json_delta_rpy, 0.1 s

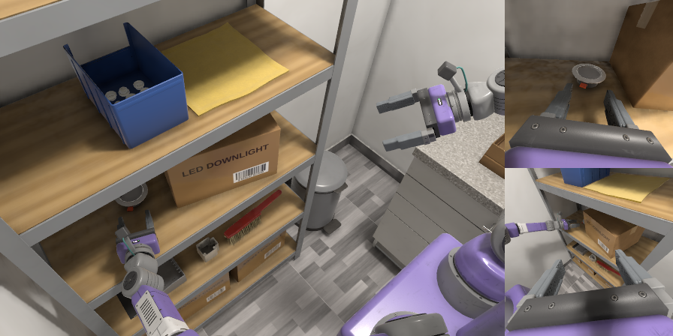R 354 -109 361, 61 62 -49, 74 -66 8, 94. L 689 388 49, 91 -32 -26, -33 -94 -1, 60. Camera 86 468 933, 49 -39 -78, -62 -78 0

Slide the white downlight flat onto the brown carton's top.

{"left": {"position": {"x": 1.4, "y": -0.2, "z": -0.1}}}
